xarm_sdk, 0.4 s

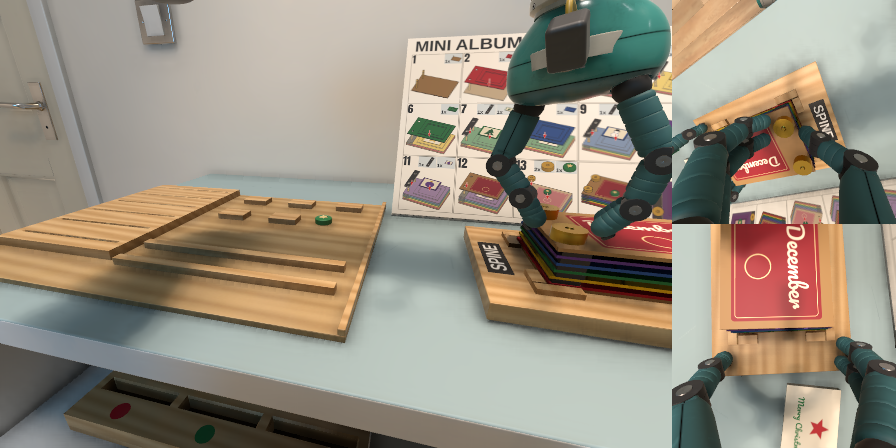R 554 -149 896, -7 37 -93, 97 25 3, 114, tips 0 -67 145, 12 65 147, -12 65 147. L 484 0 938, -2 -18 -98, 23 96 -18, 30, tips 0 25 146, 12 -22 147, -12 -22 146. Base. Head 30 21. Camera 184 47 1018, 81 47 -36, 50 -87 0
right.set_servo_cartesian([553.6, -149.0, 895.9, 177.9, -22.0, 105.5])
right.set_gripper_position(770)
right.move_thumb(0.0, -66.5, 145.4)
right.move_index(11.5, 64.7, 146.8)
right.move_middle(-11.5, 64.8, 146.5)
left.set_servo_cartesian([484.2, -0.4, 938.4, -169.8, 1.2, 166.9])
left.set_gripper_position(202)
left.move_thumb(0.0, 24.8, 145.5)
left.move_index(11.5, -22.3, 146.6)
left.move_middle(-11.5, -22.2, 146.4)
base.move(0.0, 0.0, 0.0)
head.move(30.0, 20.9)

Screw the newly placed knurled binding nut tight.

right.set_servo_cartesian([553.2, -150.0, 891.3, 177.4, -21.7, 105.8])
right.set_gripper_position(758)
right.move_thumb(0.0, -64.4, 146.5)
right.move_index(11.5, 65.5, 146.8)
right.move_middle(-11.5, 64.6, 146.6)
left.set_servo_cartesian([483.0, -0.9, 938.0, -168.3, 0.8, 184.8])
left.set_gripper_position(198)
left.move_thumb(0.0, 24.4, 146.1)
left.move_middle(-11.5, -22.5, 146.5)
base.move(0.1, 0.1, 0.0)
